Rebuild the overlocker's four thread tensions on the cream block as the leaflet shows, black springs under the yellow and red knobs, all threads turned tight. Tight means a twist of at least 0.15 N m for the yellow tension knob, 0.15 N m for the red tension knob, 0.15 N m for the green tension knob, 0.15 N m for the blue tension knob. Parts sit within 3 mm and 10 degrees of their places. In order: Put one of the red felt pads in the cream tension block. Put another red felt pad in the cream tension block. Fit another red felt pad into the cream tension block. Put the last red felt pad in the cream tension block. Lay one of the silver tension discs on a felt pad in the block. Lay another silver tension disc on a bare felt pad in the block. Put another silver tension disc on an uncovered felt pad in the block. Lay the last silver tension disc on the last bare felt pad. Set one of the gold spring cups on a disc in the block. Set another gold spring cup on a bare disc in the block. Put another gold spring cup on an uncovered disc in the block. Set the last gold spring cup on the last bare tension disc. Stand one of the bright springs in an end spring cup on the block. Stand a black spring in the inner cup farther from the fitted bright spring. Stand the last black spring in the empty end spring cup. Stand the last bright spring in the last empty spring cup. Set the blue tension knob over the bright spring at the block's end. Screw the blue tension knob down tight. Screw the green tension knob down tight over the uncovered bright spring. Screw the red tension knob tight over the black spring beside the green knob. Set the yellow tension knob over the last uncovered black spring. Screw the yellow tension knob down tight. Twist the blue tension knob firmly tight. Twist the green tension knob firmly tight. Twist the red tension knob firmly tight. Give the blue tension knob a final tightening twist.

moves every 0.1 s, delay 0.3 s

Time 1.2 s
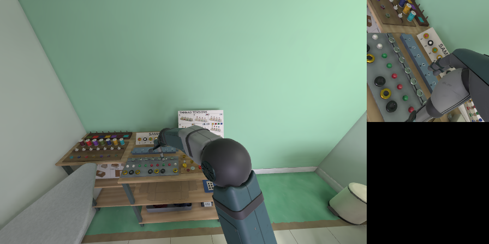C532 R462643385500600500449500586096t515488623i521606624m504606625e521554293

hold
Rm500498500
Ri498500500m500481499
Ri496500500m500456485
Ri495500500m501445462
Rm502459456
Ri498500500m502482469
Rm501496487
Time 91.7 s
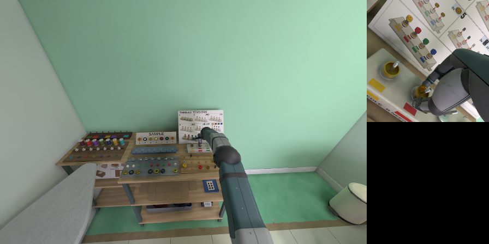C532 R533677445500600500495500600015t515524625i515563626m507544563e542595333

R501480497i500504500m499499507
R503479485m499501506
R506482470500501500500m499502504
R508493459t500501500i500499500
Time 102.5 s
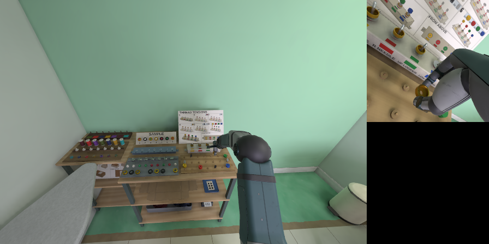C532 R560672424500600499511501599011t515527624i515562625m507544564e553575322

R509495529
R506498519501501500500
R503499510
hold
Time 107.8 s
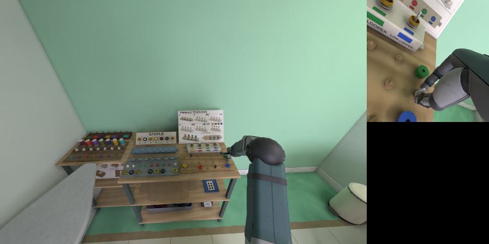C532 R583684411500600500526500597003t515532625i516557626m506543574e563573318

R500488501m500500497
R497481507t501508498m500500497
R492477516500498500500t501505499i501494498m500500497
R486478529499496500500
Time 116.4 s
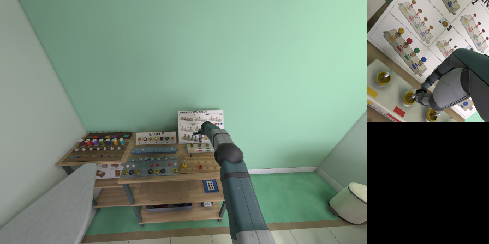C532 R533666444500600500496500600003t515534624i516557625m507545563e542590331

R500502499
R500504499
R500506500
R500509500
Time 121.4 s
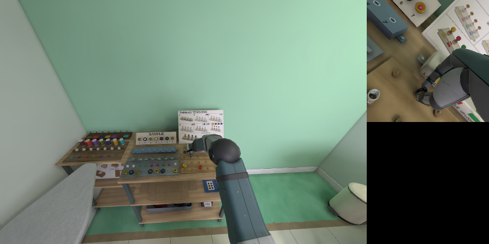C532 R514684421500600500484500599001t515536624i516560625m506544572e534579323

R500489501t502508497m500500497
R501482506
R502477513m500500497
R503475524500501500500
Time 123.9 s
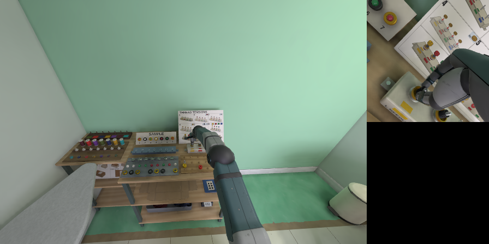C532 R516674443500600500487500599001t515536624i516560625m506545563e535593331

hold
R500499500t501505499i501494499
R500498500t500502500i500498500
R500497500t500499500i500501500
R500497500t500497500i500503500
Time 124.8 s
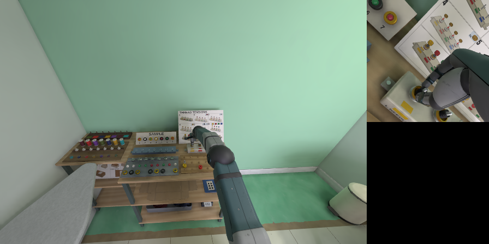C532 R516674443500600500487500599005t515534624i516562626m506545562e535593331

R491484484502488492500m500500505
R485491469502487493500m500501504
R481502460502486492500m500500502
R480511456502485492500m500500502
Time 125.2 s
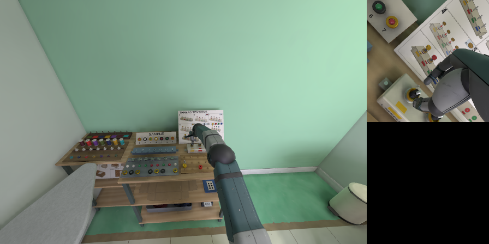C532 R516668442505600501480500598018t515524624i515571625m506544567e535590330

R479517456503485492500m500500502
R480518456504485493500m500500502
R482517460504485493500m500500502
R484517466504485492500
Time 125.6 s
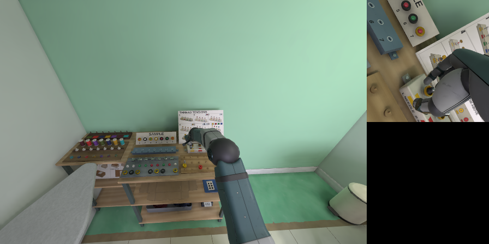C532 R508669424517598509456500590018t515524624i515570625m506544572e531573319

R488516476504487493500
R492514485505489494500
R497508493503493496500
R499503498
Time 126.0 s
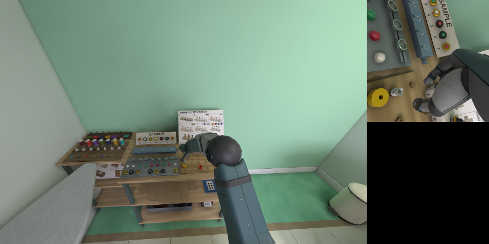C532 R501677408525595521437500578018t515524624i515570625m506544574e528568313

hold
hold
R500505500t500504500i499496500
R500511500
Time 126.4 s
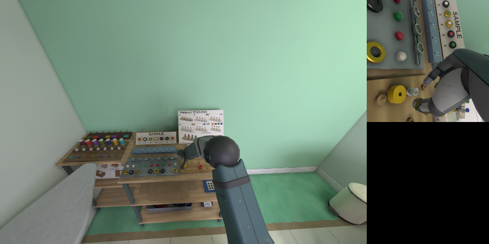C532 R500680406527592526431500572018t515524624i515570625m506544574e527568313

R500512501i500495500
R501509500t500503500i500495500
R501504500t500503500i500495500
Rt500503500i500495500
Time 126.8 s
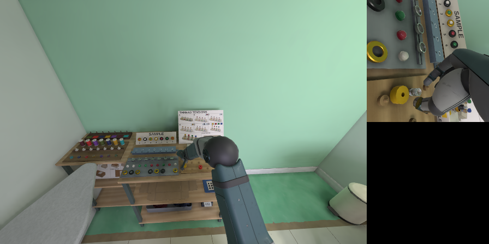C532 R500683406527593526431500572014t515527624i515567625m506544574e526570315

Rt500503500i501495500
Rt500503500i501495500
Rt500503500i501495500
Rt500503500i500495500
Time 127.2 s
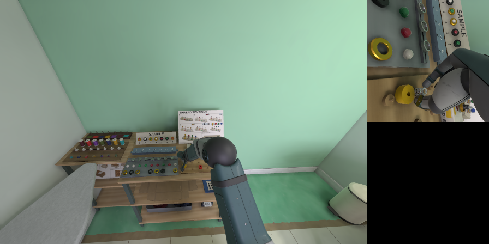C532 R500684406527593526431500572008t515530624i515562626m506544574e526570316

Rt500501500i500498499
Rt501505499i501495498m500500498
Rt501507498i501493497m500500497
Rm500500497
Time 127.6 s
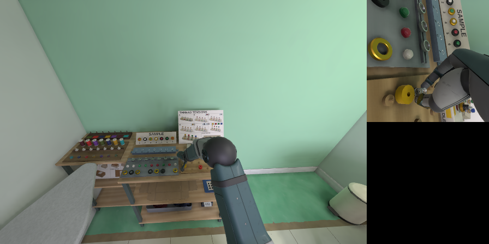C532 R500684406527593526431500572004t515532624i516557626m506544574e526570316

Rt501508498i501493498m500500497
Rm500500497
Rm500500497
R500499500m500500497
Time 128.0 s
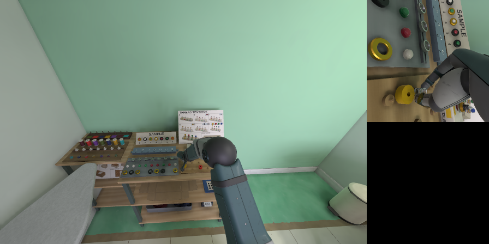C532 R500684406527593526431500572003t515532624i516556625m506544571e526570316

R500494500
R501489501500500500500m500500497
R507483505500501500500
R514478511500503500500m500500497
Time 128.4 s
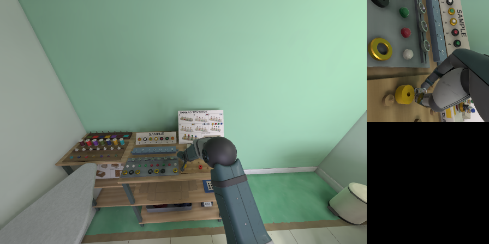C532 R500684406527593526431500572003t515533624i516557625m506544568e526570315

R525480520500505500500
R535484528500507500500
R540489532500508500500m500501498
R541491533500508500500
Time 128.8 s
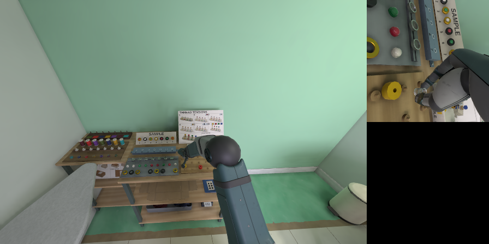C532 R504676409528592525433500574003t515533624i516557625m506544565e530567314

R541493532500508500500
R542493533501507500500
R542492533501507500500
R541492531500507500500
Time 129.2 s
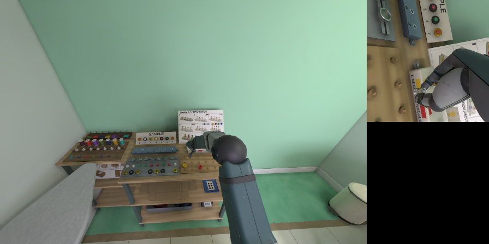C532 R521671423531593521442500582003t515533624i516557625m506545563e536572319

R537493528500506500500
R532495525501504499500
R525496519501503499500
R518497513501503500500
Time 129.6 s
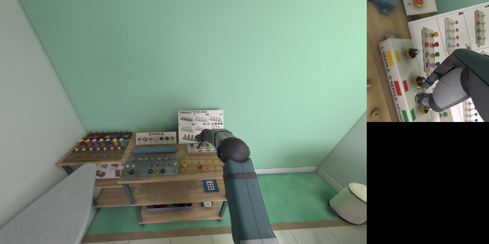C532 R537668436533593518451500587003t515533624i516557625m506545562e541578324

R510498507
hold
hold
hold
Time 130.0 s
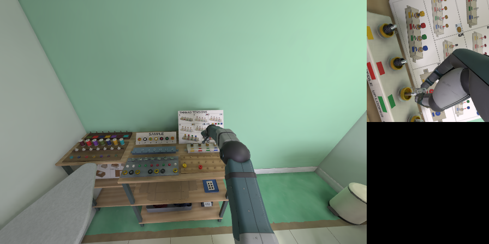C532 R548667444534593517456500590003t515533624i516557625m506545562e546586329

R500502500
R500504500
R499506500
R500508499
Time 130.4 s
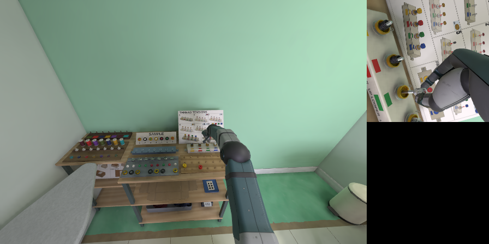C532 R549666445534593517456500590003t515533624i516557625m506545562e546586329

R500508500
R500507500
hold
hold
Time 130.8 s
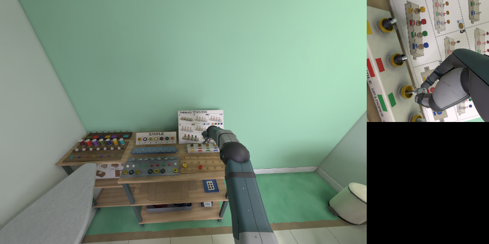C532 R549670445534593517456500590003t515533624i516557625m506545562e546588330

hold
hold
R500504500
R500509500
R500510500
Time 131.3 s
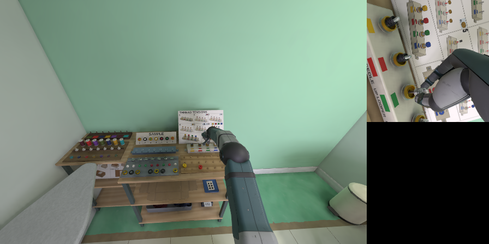C532 R548671445534593517456500590003t515533624i516557625m506545562e546588330

R500507500
R500503500
R500501500
hold
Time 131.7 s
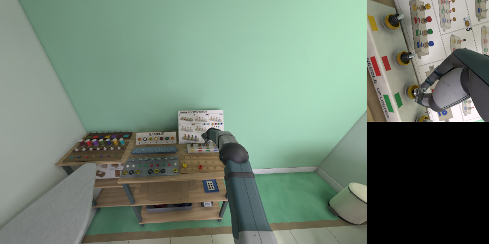C532 R548674445534593517456500590003t515533624i516557625m506545562e546590330

hold
R500499500t500506498i501495498
R500498500t500502499i500498499
R500497500t500499500i500501500
R500497500t500497500i499503500
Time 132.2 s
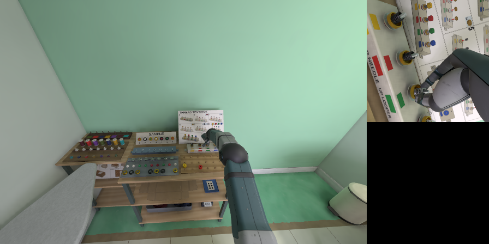C532 R548675445534593517456500590003t515533624i516557625m506545562e546590331

R500496500t500495500i499505500
R500493500499500500500t500483500i499519500m500499505
R502485499498504503500t500486500m500499504
R505480496497509507500m500499507
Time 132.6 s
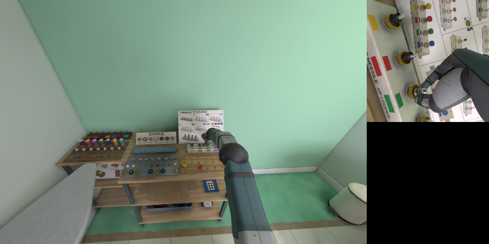C532 R548673445534593517456500590007t515531624i516559625m506545562e546589330

R513485483497513509500t500497500m500500506
R521494470497514509500m500500506
R527503463497515508500m500500504
R529510460498516508500
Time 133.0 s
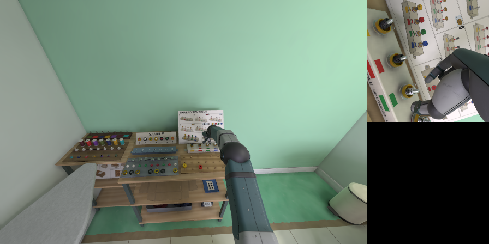C532 R550667443529595511464500593029t515517624i515577625m507544569e547584328

R530514458498516508500
R530514458499516508500m500500501
R530515458499517508500
R530515459500517508500
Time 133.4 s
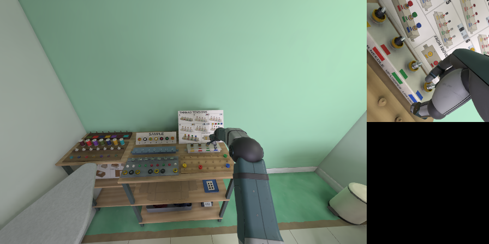C532 R561670426518598503487499599030t515516624i515577625m507544574e553572319

R528513462500517508500
R524511467500515507500
R518508475500510504500
R513506482500505501500
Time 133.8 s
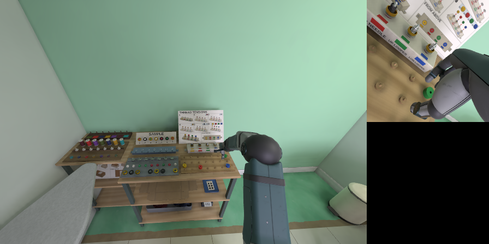C532 R573676408505600500513499599030t515516624i515577625m506544574e558566313

R508503491
hold
R501500500
hold
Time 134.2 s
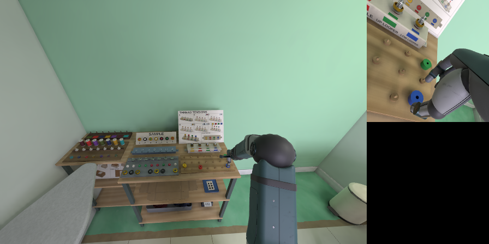C532 R580679398500600500526500597030t515516624i515577625m506544574e560564310

R500501500t500505500i500495500
R500508501
R500515502t500505500i500494500
R500516501t500504500i500494500
R500512500t500504500i500494500
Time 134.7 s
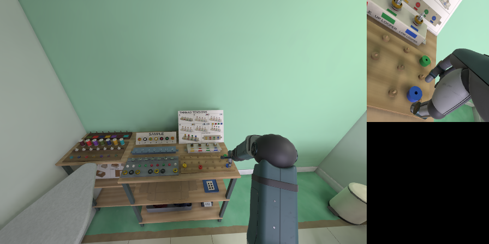C532 R580680398500600500526500597026t515518624i515575625m507544574e561564311

R500506500t500504500i500494500
Rt500504500i500494500
Rt500504500i500494500
Rt500505500i501494500
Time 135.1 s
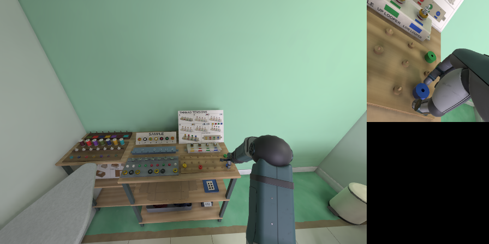C532 R580686398500600500526500597018t515523624i515568626m507544574e561567314

Rt500503499i501496499
Rt500507498i501492497m500500497
Rt501511497i502489496
R500495500i501490497m500500497
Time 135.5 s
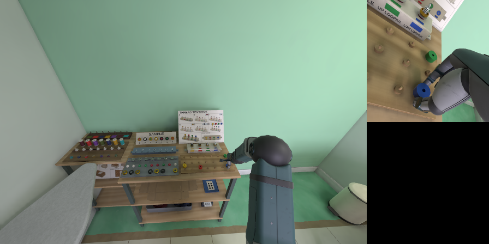C532 R580686399500600500526500597014t515525625i515564626m507544574e561567314

R500487500t501512497m500500497
R499477503i501490497m500500497
R497471508500499500500m500500497
R493471523500498500500
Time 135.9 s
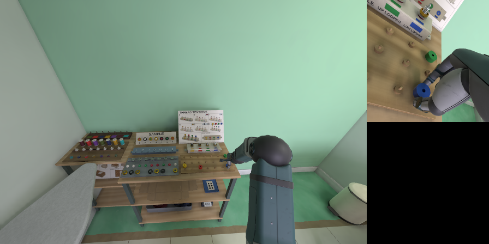C532 R580685398500600500526500597013t515526624i515563625m507544571e561566312

R489475539500496500500t501511498m500500497
R486483549500496500500
R484490552500496500500
R484494552500496500500m500500497
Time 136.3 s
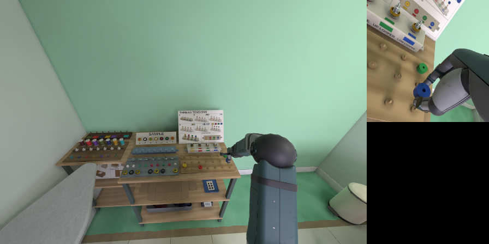C532 R579674404500600500524500597013t515526624i515563625m507544568e559563311

R484495551501496500500
R485495547501496500500
R487496541501497500500
R490497531501498500500
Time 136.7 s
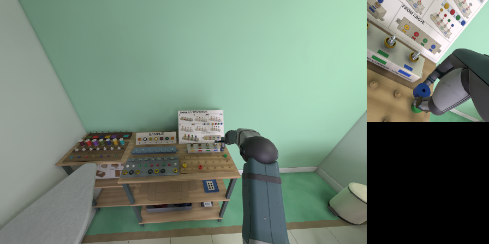C532 R571668428500600499517501599013t515526624i515563625m507544565e557578323

R493498522
R496499512501499500500
hold
hold
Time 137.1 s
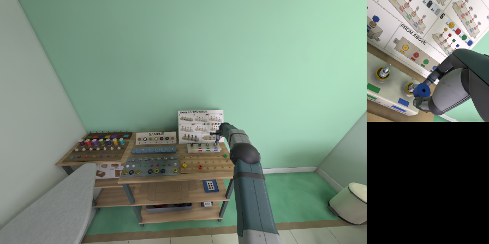C532 R566667444500600499513501599013t515526624i515563625m507544564e555593331

hold
R502500499501504503500
R503500499502508505500
R503499499502508506500
